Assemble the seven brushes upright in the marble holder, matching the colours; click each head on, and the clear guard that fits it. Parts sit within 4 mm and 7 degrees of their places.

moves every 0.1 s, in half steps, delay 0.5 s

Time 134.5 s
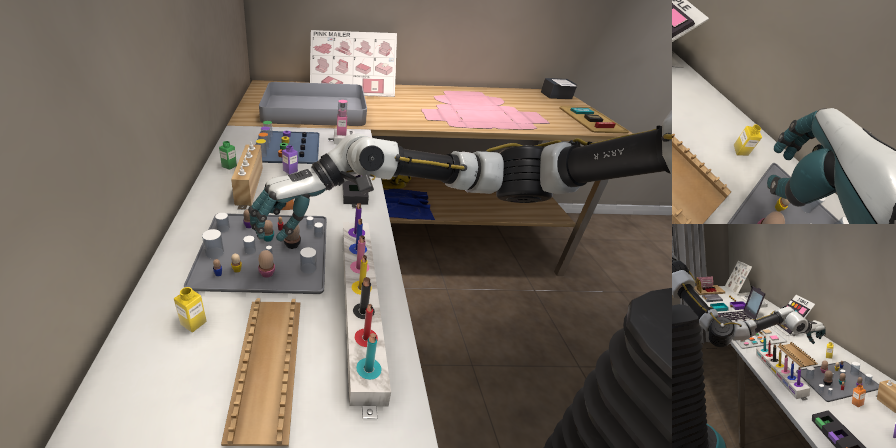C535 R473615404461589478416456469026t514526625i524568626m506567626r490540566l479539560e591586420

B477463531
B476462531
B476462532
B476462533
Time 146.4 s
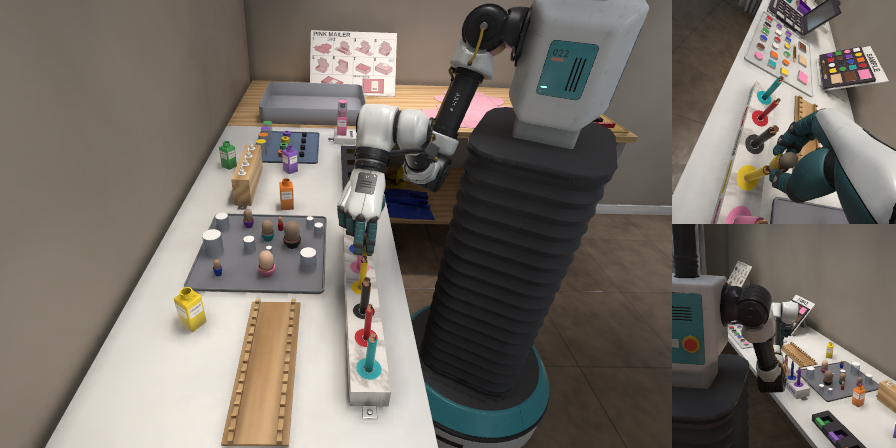C535 R519618400499600498475498403015t515533624i524562625m506564625r490542556l478542551e563615476

R502500498
hold
hold
R502508500t501523491i498487496m500487494r500501500
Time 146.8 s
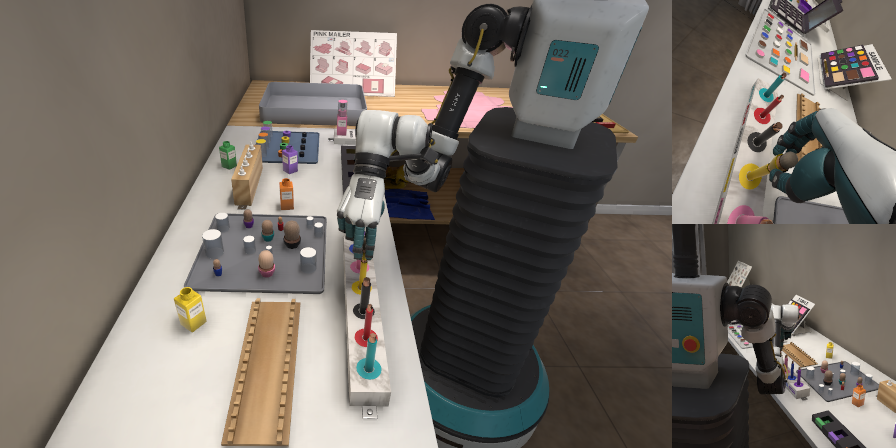C535 R518620400499600498475498403015t515533624i524562625m506564625r490542556l478542551e563615477

R504518501t502531486i497483494m500483492
R504526503
R504530503t503532486
R504526503
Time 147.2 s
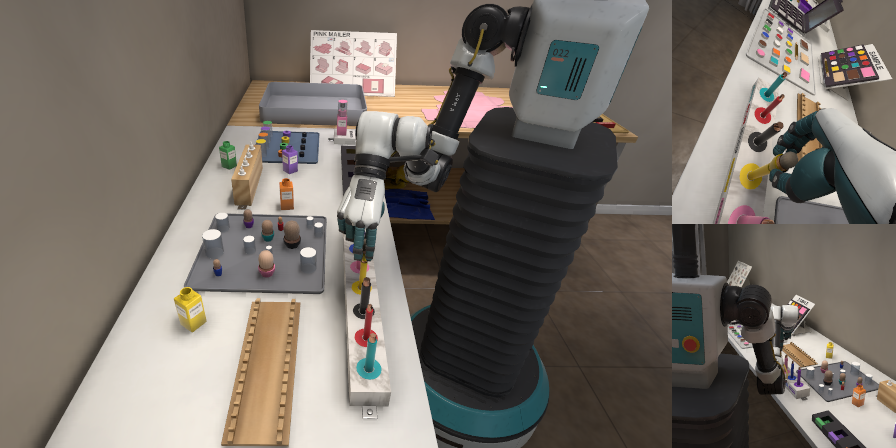C535 R519620400499600498475498403015t515533624i524562625m506564625r490542556l478542551e563615477

R504528503t505533485m499484493
hold
R502526502
R502518502
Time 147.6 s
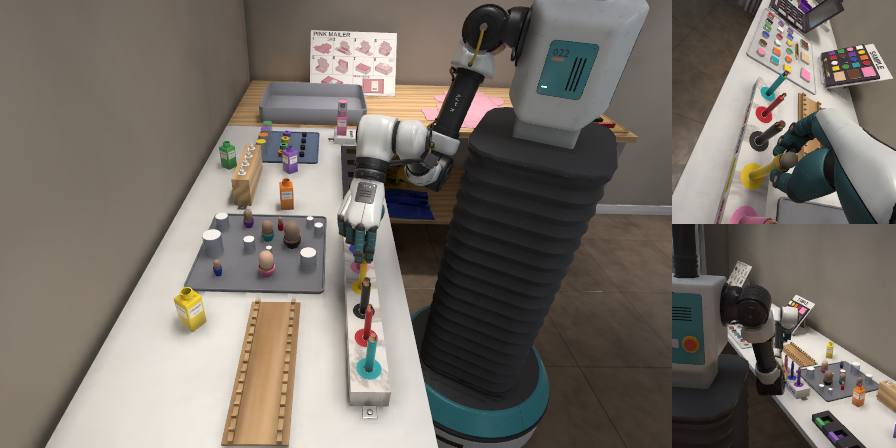C535 R519622400499600497475497403014t514534624i523561625m507563624r490543556l478542551e564616479

R502510500
R500504498
R500500498
R502500500
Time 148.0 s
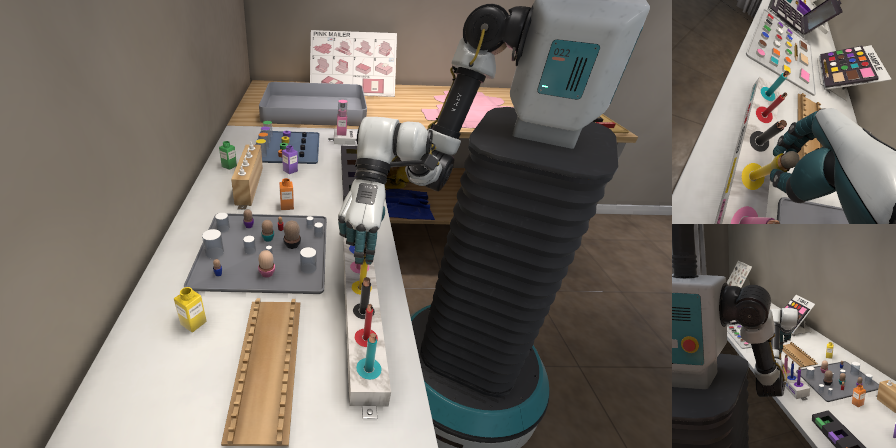C535 R519623400498600496475496403014t515534624i523561625m506563624r490543556l478542551e564616479

hold
hold
Rt502517494i499492497m500492497
Rt499500500i500499500m500499500
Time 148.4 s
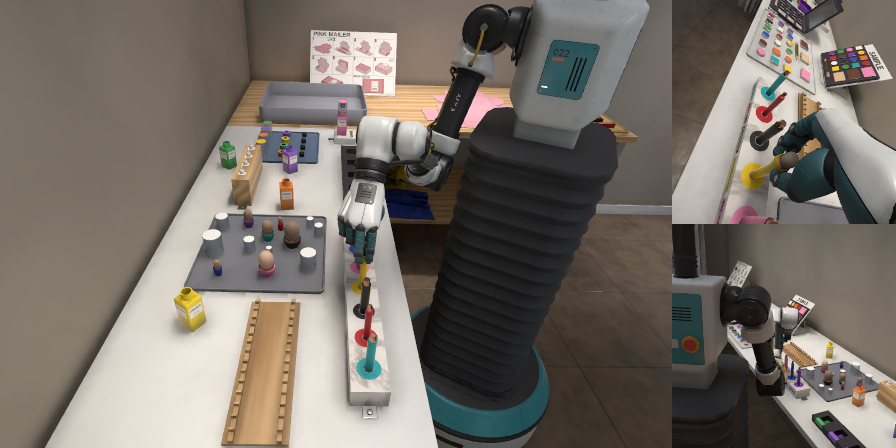C535 R519622400499600497475497403014t515534624i523561625m506563624r490543556l478542551e564616479

Rt500498500i500502500m500502500
Rt500497500i500504500m500504500
Rt500492500i500509500m500509500r500499502l500499501
Rt500491499i500509500m500509500r500498504l501498505
Rt500494500i500504500m500503500r500499503l500499503
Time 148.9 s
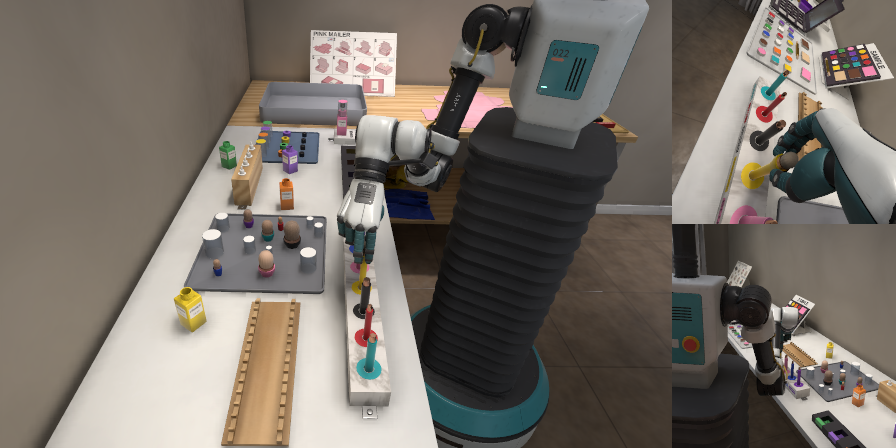C535 R519622400499600498475498403015t515533624i523562625m506563625r490543556l478542551e564616478

Rt500498500m500499500r501497504l501498503
R502486500r500499505l501498503
R502466498t500501500
R498448500r500501503
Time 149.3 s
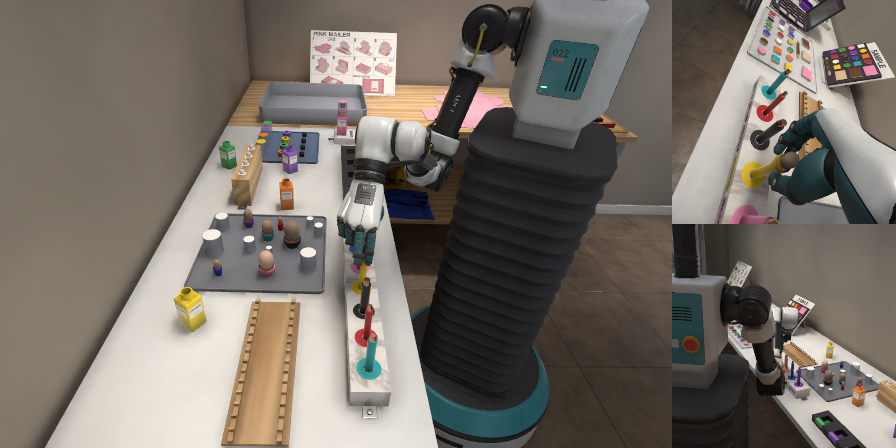C535 R519623400499600498475498403024t515528624i524567625m506568625r490542557l478542551e564616478

R490438500500502500500l500500501
R463450502502506500500r500500501l500500501
R426474506504510501500
R399500510504514501500l500501501
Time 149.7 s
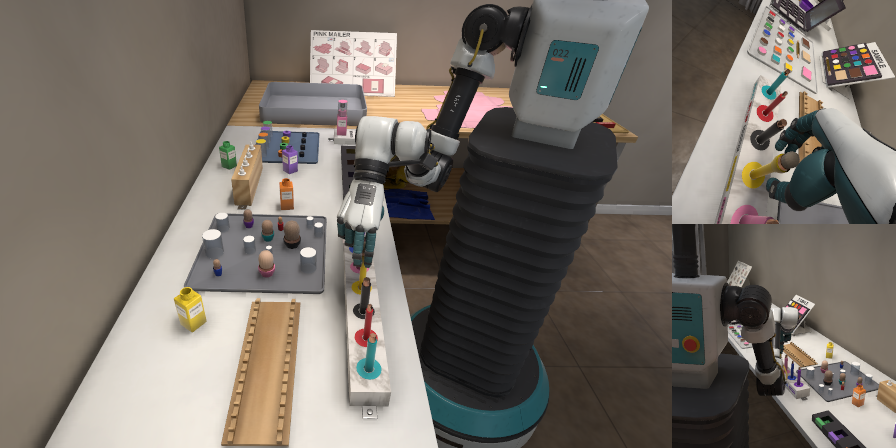C535 R519621400499600498475498403033t515523624i523571625m506571625r490539563l479539557e563615477

R386514514504516501500
R386522518502516500500
R389524521502516500500
R393526523502516502500
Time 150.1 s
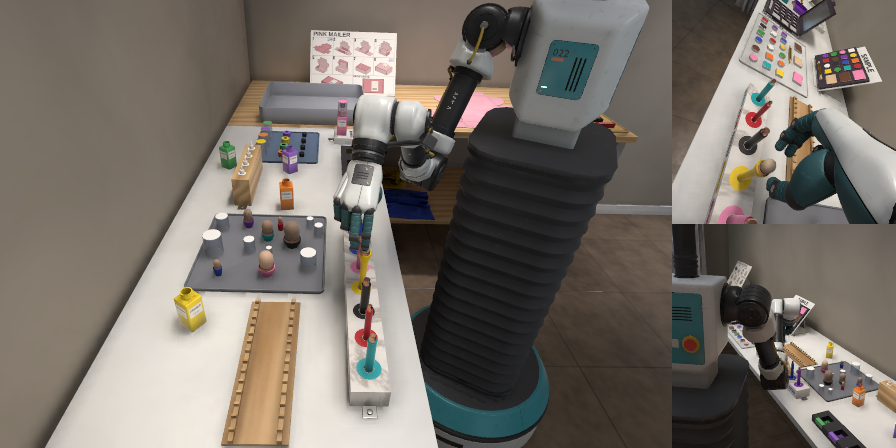C535 R513612400499600499472499404033t515523624i523571625m506571625r490540566l479538558e553611476

R393528525500516502500
R394530528500516502500
R394532530500516500500
R398534532498516500500
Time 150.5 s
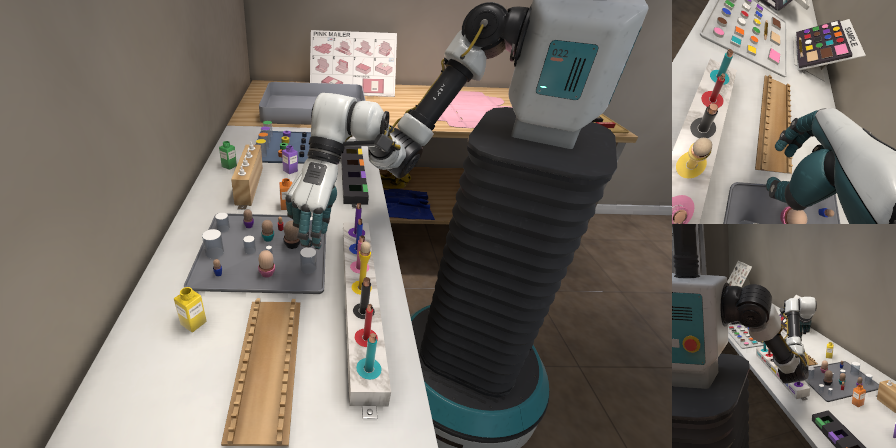C535 R490615403500600502462502407033t515523624i523571625m506571625r490540566l479539559e538603481

R397536536498516502500
R407540536495514503500
R422542532495514503500
R445544526497510504500
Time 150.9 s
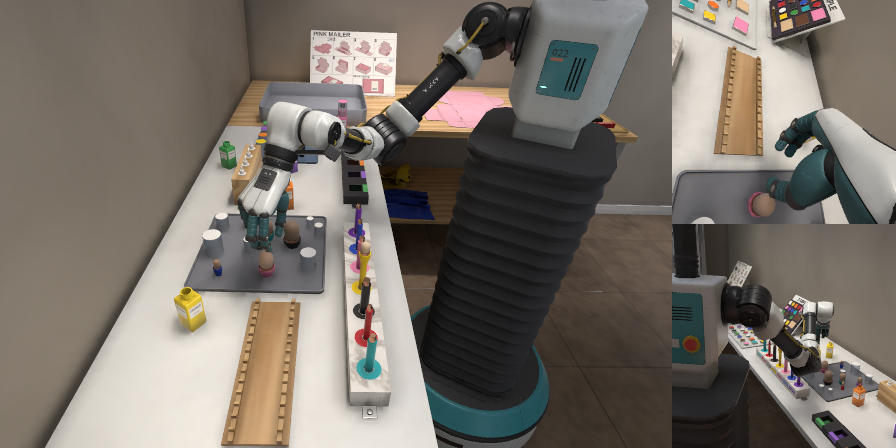C535 R470621408500600503453502412033t515523624i523571625m506571625r490540566l479539559e532598483

R473540514500506502500
R493530505
hold
R504500499
